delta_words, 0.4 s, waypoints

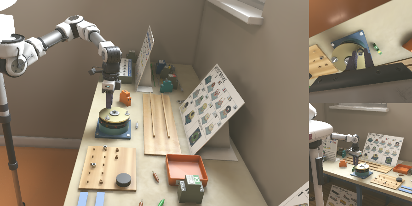R -136 582 1099, 0 100 0, 6 0 100, 21. Base. Camera 684, 5 45 89, 99 -11 0

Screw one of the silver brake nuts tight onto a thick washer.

R right 1 near 1 ccw 53 B500500500
